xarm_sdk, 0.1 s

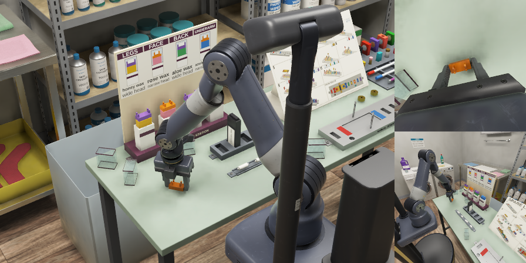R 442 141 16, 10 -14 -99, -79 -61 0, 53. Base. Camera -764 875 1245, 67 -45 -59, -57 -82 -2
arm.set_servo_cartesian([441.8, 141.0, 15.5, 179.9, -9.9, -52.2])
arm.set_gripper_position(410)
base.move(0.0, 0.0, 0.0)

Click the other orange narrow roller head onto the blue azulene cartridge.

arm.set_servo_cartesian([441.7, 141.0, 15.9, 180.3, -9.8, -52.3])
arm.set_gripper_position(302)
